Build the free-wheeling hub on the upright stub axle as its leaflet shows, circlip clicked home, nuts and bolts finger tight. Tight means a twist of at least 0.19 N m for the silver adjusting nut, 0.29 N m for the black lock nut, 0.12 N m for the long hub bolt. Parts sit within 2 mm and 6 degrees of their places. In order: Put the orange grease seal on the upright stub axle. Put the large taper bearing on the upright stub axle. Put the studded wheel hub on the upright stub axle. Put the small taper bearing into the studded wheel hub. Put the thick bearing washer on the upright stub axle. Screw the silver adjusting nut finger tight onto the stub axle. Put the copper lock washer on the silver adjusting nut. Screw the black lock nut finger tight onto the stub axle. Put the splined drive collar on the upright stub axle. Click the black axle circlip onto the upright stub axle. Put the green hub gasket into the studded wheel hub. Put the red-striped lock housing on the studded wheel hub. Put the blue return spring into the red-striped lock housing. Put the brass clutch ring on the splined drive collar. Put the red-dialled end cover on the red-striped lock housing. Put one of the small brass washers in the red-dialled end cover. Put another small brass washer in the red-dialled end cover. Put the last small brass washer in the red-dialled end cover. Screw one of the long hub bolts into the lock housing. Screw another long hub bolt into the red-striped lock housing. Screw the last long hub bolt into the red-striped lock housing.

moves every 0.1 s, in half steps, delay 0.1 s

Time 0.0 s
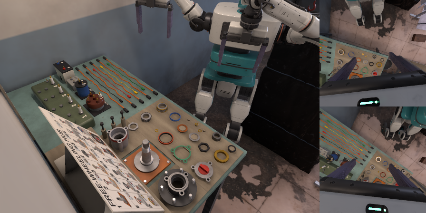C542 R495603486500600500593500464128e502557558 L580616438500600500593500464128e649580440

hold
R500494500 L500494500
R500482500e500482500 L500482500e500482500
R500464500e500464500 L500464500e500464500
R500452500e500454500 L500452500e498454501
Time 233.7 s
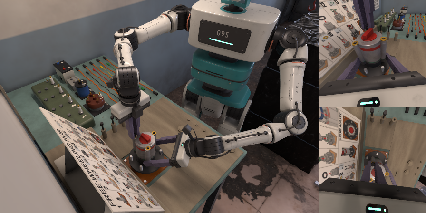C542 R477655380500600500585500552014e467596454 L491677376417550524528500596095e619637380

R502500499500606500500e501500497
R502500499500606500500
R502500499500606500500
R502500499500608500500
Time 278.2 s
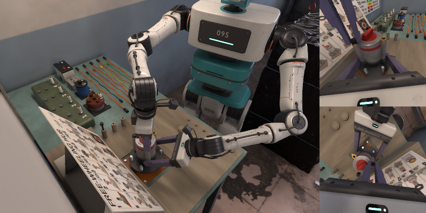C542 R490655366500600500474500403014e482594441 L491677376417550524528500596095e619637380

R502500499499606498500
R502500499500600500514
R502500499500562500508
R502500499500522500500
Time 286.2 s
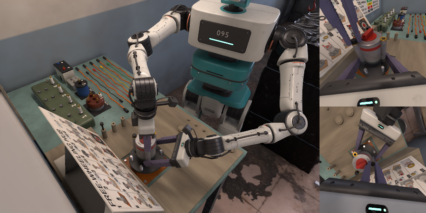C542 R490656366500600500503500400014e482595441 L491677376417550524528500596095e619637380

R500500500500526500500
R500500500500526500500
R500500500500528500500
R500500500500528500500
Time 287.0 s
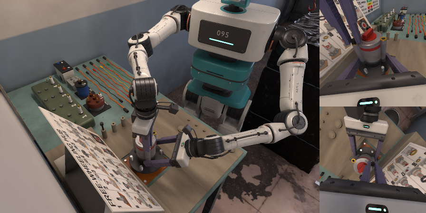C542 R491656366500600500473500404015e483595441 L491677376417550524528500596095e619637380

R500500500500500500515
R501500502500500500505
hold
R500500500
hold
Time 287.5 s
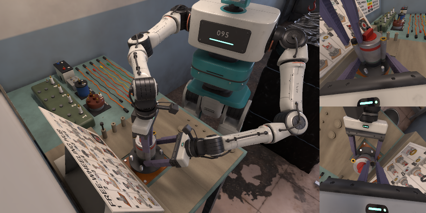C542 R491656366500600500472500404020e483595441 L491677376417550524528500596095e619637380

hold
hold
hold
R500496500
R500480500500498500500e500482500
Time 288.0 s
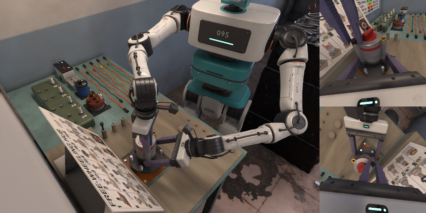C542 R491655366500600500472500404020e483595441 L491677376417550524528500596095e619637380

R495462504500490500500
R472458524500460500500
R446464546500428500503
R428482561502410499500
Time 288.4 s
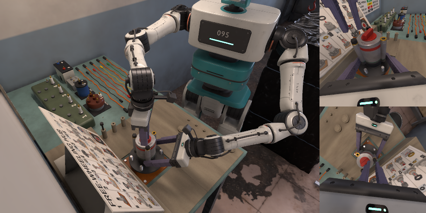C542 R484647371499600500502500400020e476591445 L491677376417550524528500596095e619637380

R423498564502406499500
R423510566502404499500e439504569 L500500500
R421516567502404499500e447502569
R421520565502404499500
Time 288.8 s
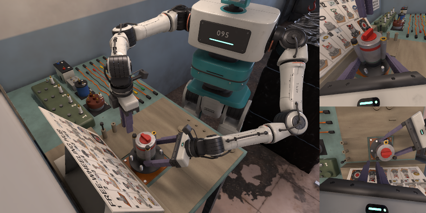C542 R467648386500600500567500426023e462592460 L491677376417550524528500596095e619638380

R423524564500406500500
R425528564500406500500
R425532564501406502500
R428536561501412502500
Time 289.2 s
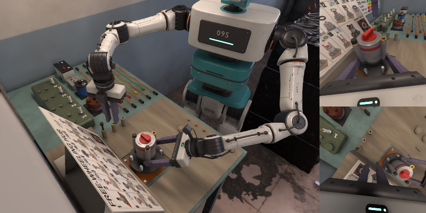C542 R450654399500600499599500488023e454595474 L491677376417550524528500596095e619637380

R433540559502426499500e482508553
R446542546502456499500e488506538
R458540533501484502500
R475534521
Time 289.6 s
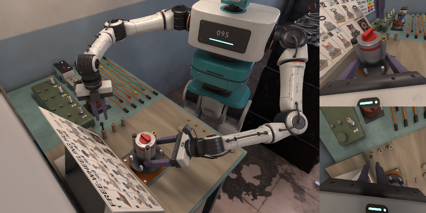C542 R438663410500600500597500523023e451598484 L491677376417550524528500596095e619638380

R489524510
R497512503
R498504501
hold
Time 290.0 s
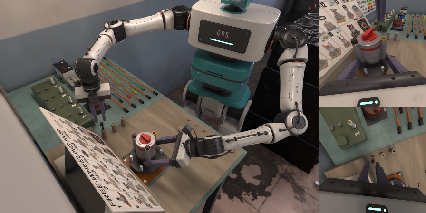C542 R437667411500600500597500523023e451599485 L491677376417550524528500596095e619638380

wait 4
R502518499
R502534499499502498500
R501536502
R500526500
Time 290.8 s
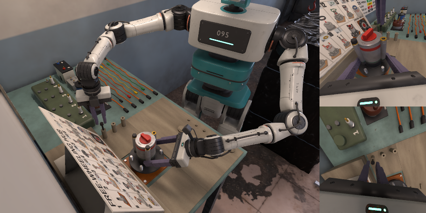C542 R437672411501600500597499522023e451601485 L491677376417550524528500596095e619638380

R500512500
hold
hold
R500500500501500502484
hold
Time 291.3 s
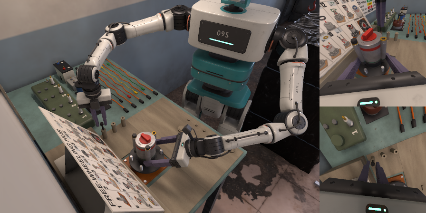C542 R437674411500600500597500522023e451602485 L491677376417550524528500596095e619638380

R500500500500500500500
hold
hold
hold
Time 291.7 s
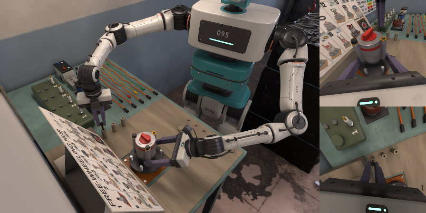C542 R437674411500600500597500522014e451602485 L491677376417550524528500596095e619638380

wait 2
R500490500
R500474500
R500450500
R500432500500498500500
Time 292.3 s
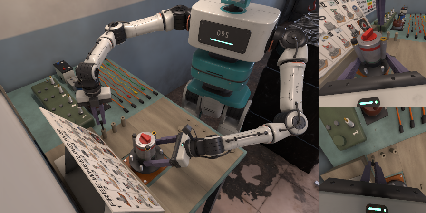C542 R437668411500600500597500522014e451600485 L491677376417550524528500596095e619638380

R502424499500488500500
R507426496500472500500
R523432488502440499500e504466486
R542440481502410499500e504466482
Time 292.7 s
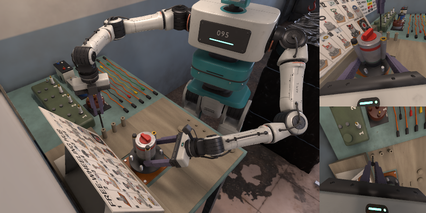C542 R438654411500600499593500538014e451595485 L491677376417550524528500596095e619638380

R553446476500396500500
R559454474500394500500
R562458472500396500500
R564460470500396500500
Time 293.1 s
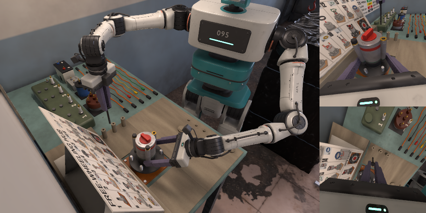C542 R451642405500600500531500595014e453589478 L491677376417550524528500596095e619637380

R564464470500394500500
R564466470500394500500e516478465
R566466469500396500500e519476462
R566468469499396498500e522478459
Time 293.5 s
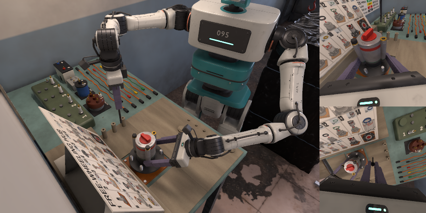C542 R466634398499600500453500588014e456585470 L491677376417550524528500596095e619637380

R567470469499396498500e523470463
R567472469500396500500e525468462
R569472468500394500500e530476458
R571476467499402498500e532486457
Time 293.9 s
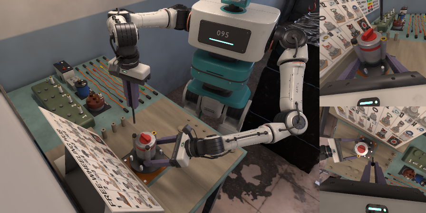C542 R481628391500600500404500528014e462579461 L491677376417550524528500596095e619637380

R569480468497436499500
R564486470498474501500
R547498478500494500500
R529508486
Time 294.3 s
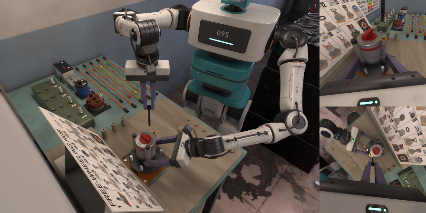C542 R494625385500600500400500499014e469577453 L491677376417550524528500596095e619637380

R511508494
hold
R500500500
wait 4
R501520502
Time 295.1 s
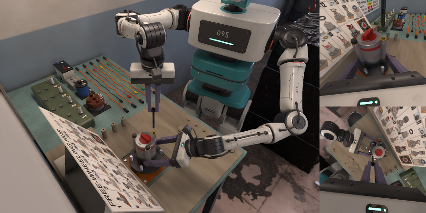C542 R496626384500600500400500499014e470578452 L491677376417550524528500596095e619637380

R501538502
R501538502
R501528502
R500520500
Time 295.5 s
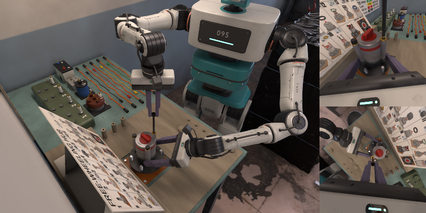C542 R496633385500600500400500499014e469582453 L491677376417550524528500596095e619637380

R500516500
hold
R500502500
hold
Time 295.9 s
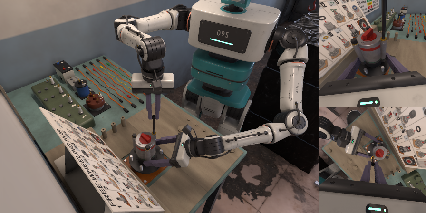C542 R496635385500600500400500499014e468583453 L491677376417550524528500596095e619637380

hold
R500524500
R500548500e494518502
R500564500e495522504
R500568500
R502556499
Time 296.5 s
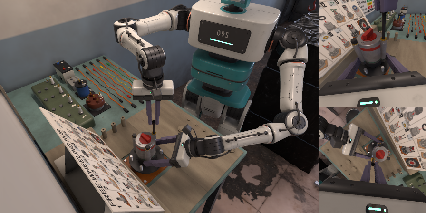C542 R496646385500600500400500499014e467588454 L491677376417550524528500596095e619638380

R499540498
R500528500
R500518500
R500508500
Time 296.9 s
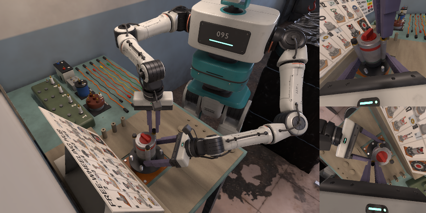C542 R496654385500600500400500499014e467592454 L491677376417550524528500596095e619638380

hold
hold
R499508498500544500500 L500504500
R499508498500588500500
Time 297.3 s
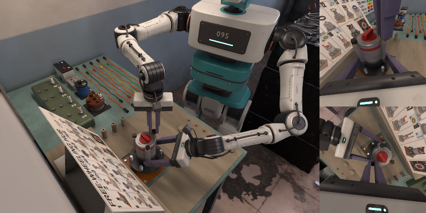C542 R496655385500600500401500512014e467592454 L491677376417550524528500596095e619638380

R499508498500606500500
R499508498500608500500e501502497
R499508498500608500500
R499508498500608500500
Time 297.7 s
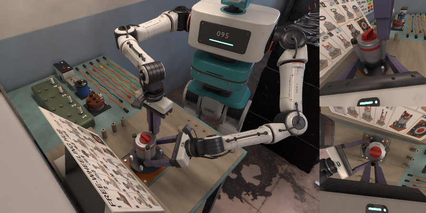C542 R496655385500600500439500579014e467593454 L491677376417550524528500596095e619638380

R498508501500608500500e498500501
R498508501500608500500
R498508501500608500500
R498508501502608499500
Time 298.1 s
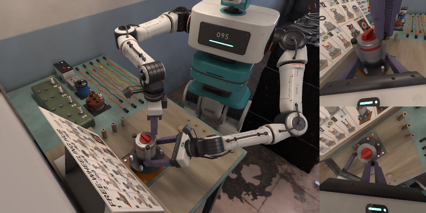C542 R496655385500600499515501599014e467593454 L491677376417550524528500596095e619639380

R498508501502608499500
R498508501502608499500e500500500
R499508503502608499500
R499508503502608499500
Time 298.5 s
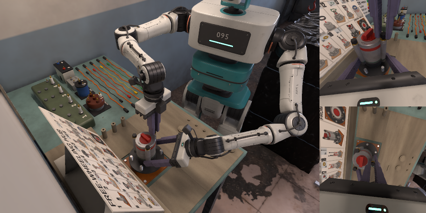C542 R496655384500600499581500558014e467593454 L491677376417550524528500596095e619639380

R499508503502606499500
R499508503502606499500
R501508502500608500500e500502500
R501508502500608500500e499502503
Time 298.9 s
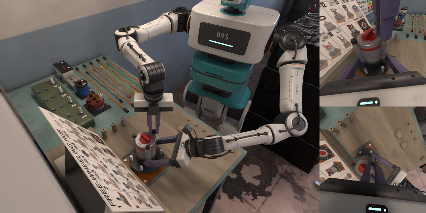C542 R496655384499600499598501482014e467594454 L491677376417550524528500596095e619638380

R501508502501608497500e500504500
R501508502501608497500
R501508502502608499500
R501508502502608499500
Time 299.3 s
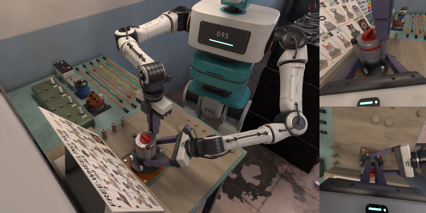C542 R496655384499600500555500417014e468595454 L491677376417550524528500596095e619638380

R503508501499608498500e500506500
R503508501499608498500e497500503
R503508501501606497500
R503508501501606497500
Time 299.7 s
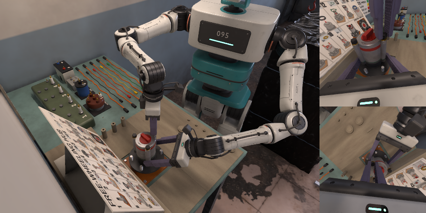C542 R496655385500600500479500402014e467595454 L491677376417550524528500596095e619638380

R502508499500608500500
R502508499500602500514
R502508499500564500508
hold
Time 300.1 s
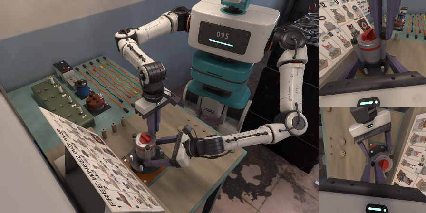C542 R496655385499600500423499437014e468596454 L491677376417550524528500596095e619638380

hold
hold
R500500500499500498500
R500500500499494498500
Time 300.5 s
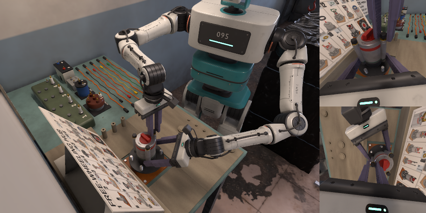C542 R496656385500600500422500437022e468597454 L491677376417550524528500596095e619638380

R500500500500454500500e500494500
R500500500500412500500
R500500500500394500500
R498502501500390500500
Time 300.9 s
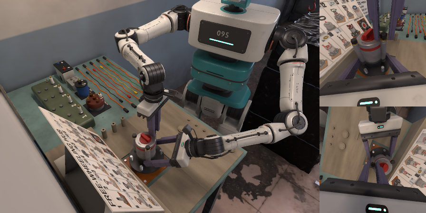C542 R496656385500600500465500406022e467596454 L491677376417550524528500596095e619638380

R499500498500388500500e499488498
R500500500500390500500
R499498498500390500500
R498498501500390500500
